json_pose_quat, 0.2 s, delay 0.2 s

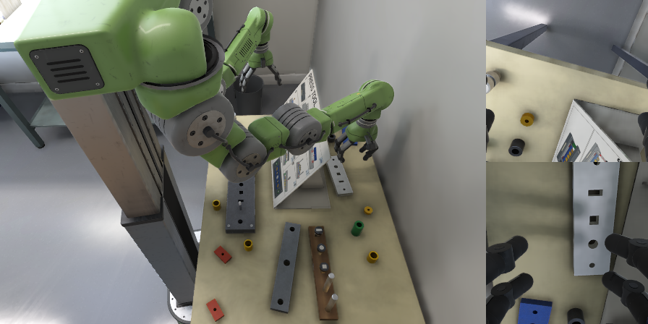R 561 47 95, -4 0 -100, -100 6 4, 63, tips 18 -40 147, 18 39 147, -18 39 147, -18 -39 147. L 316 428 151, 0 0 -100, 100 8 0, 126, tips 18 74 147, 18 -74 147, -18 -74 147, -18 74 147. Base. Camera 127 -599 927, 6 64 -77, 99 -15 -5
{"right": {"position": [0.561, 0.047, 0.095], "rotation": [0.014, 0.687, -0.727, -0.015], "gripper": 0.063, "thumb": [0.018, -0.040, 0.147], "index": [0.018, 0.039, 0.147], "middle": [-0.018, 0.039, 0.147], "ring": [-0.018, -0.039, 0.147]}, "left": {"position": [0.316, 0.428, 0.151], "rotation": [0.002, 0.678, 0.735, -0.001], "gripper": 0.126, "thumb": [0.018, 0.074, 0.147], "index": [0.018, -0.074, 0.147], "middle": [-0.018, -0.074, 0.147], "ring": [-0.018, 0.074, 0.147]}, "base": [0.000, 0.000, 0.000]}

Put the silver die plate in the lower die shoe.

{"right": {"position": [0.563, 0.047, 0.094], "thumb": [0.018, -0.039, 0.147], "index": [0.018, 0.040, 0.147], "middle": [-0.018, 0.040, 0.147], "ring": [-0.018, -0.040, 0.147]}, "left": {"position": [0.318, 0.428, 0.151]}, "base": [-0.019, 0.002, 0.001]}
